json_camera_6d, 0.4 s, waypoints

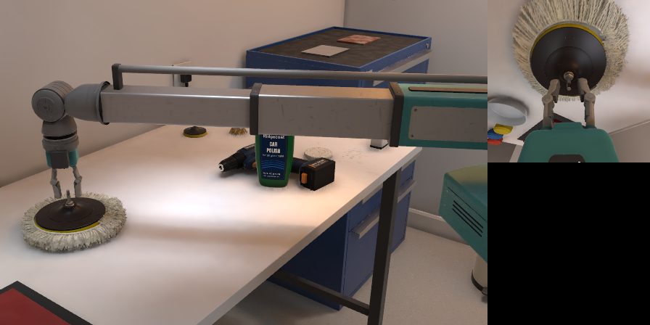R -365 61 1140, 0 92 39, 99 -6 13, 28. Camera 1388, 0 -92 -39
{"arm": {"position": [-0.365, 0.061, 1.140], "rotation": [-0.146, -0.388, 0.910, 0.989, -0.060, 0.133], "gripper": 0.028}}

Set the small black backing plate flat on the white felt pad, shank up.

{"arm": {"position": [-0.365, 0.033, 1.128], "rotation": [-0.145, -0.390, 0.909, 0.989, -0.056, 0.134], "gripper": 0.027}}
